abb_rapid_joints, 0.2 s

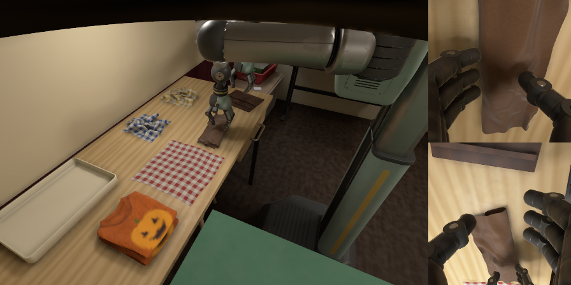R joints 107 32 -122 112 -63 0 -10, 500 -163 922, 9 -1 -100, -100 3 -9, 50, tips 0 -34 145, 23 33 147, 0 33 147, -23 33 147. L joints 90 14 -113 90 -67 -1 -8, 511 51 843, 1 0 -100, 100 10 1, 40, tips 0 29 145, 23 -28 146, 0 -28 146, -23 -28 147. Torso joints 765. Base. Camera 173 842 1446, 32 -70 -64, -91 -42 1
T_ROB_R: MoveAbsJ [107.1,31.7,-122.0,112.2,-63.0,-0.5,-10.4], vmax, fine, tool0;
T_ROB_R: g_MoveTo 50.2;
T_ROB_R: Set_thumb [0.0,-34.5,145.2];
T_ROB_R: Set_index [23.0,33.0,146.7];
T_ROB_R: Set_middle [0.0,33.5,146.8];
T_ROB_R: Set_ring [-23.0,33.1,146.8];
T_ROB_L: MoveAbsJ [89.7,14.4,-113.0,90.4,-66.9,-1.1,-8.3], vmax, fine, tool0;
T_ROB_L: g_MoveTo 39.6;
T_ROB_L: Set_thumb [0.0,29.2,144.7];
T_ROB_L: Set_index [23.0,-27.7,146.4];
T_ROB_L: Set_middle [0.0,-28.1,146.4];
T_ROB_L: Set_ring [-23.0,-27.8,146.7];
Set_torso [764.7];
Set_base [0.0,0.0,0.0];

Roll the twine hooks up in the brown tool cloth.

T_ROB_R: g_MoveTo 50.4;
T_ROB_R: Set_thumb [0.0,-34.7,145.1];
T_ROB_R: Set_index [23.0,33.1,146.7];
T_ROB_R: Set_middle [0.0,33.4,146.8];
T_ROB_R: Set_ring [-23.0,33.3,146.7];
T_ROB_L: MoveAbsJ [89.5,14.8,-113.1,90.5,-66.6,-1.0,-8.7], vmax, fine, tool0;
T_ROB_L: g_MoveTo 42.8;
T_ROB_L: Set_thumb [0.0,31.2,144.7];
T_ROB_L: Set_index [23.0,-29.6,146.4];
T_ROB_L: Set_middle [0.0,-29.9,146.4];
T_ROB_L: Set_ring [-23.0,-29.7,146.7];
